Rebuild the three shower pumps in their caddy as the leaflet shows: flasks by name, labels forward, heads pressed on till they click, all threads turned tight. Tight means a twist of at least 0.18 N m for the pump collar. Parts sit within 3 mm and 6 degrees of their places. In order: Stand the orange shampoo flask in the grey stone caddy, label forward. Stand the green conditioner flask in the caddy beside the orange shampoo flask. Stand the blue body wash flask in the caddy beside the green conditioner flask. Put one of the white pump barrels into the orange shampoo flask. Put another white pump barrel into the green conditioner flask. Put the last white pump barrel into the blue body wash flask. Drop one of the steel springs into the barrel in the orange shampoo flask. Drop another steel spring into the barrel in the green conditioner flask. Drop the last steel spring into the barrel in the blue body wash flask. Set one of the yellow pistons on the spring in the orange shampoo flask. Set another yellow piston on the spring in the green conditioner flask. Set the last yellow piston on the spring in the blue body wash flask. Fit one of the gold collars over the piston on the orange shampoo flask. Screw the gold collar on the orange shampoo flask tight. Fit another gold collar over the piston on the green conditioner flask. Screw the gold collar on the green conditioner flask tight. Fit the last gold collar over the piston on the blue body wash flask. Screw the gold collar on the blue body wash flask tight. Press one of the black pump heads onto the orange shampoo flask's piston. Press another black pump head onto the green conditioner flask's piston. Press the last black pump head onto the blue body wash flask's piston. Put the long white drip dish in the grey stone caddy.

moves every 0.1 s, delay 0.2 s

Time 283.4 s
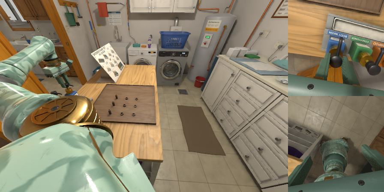C540 R588559255501600500557500418110e603508184 L380582376500600500487500401025e391541306 E555539

hold
L501500500
L501502499
L501504499
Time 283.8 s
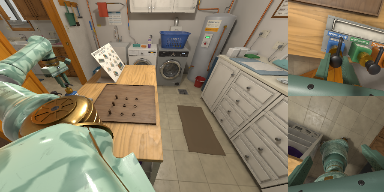C540 R588559255501600500557500418110e603508184 L380582376505600500487500401025e391541306 E555539

hold
hold
hold
L500502500499500499514
hold
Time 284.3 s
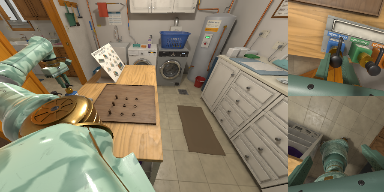C540 R588559255501600500557500418110e603508184 L380583376504600500487501401025e391542306 E555539

L500502500
hold
L500498499
L500490500
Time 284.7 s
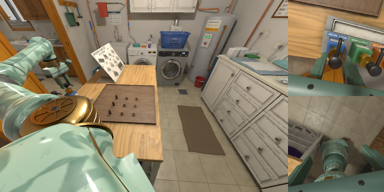C540 R588559255501600500557500418110e603508184 L380583376505600499487500401039e391542306 E555539

L500481500e502493502
L502476499
L506475497
L516475493
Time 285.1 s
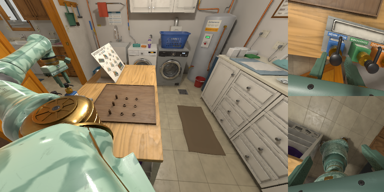C540 R588559255501600500557500418110e603508184 L380579376505600499487500401039e392540307 E555539

L526475489500500500521
L533475487
L535476486
L529481488500500500500
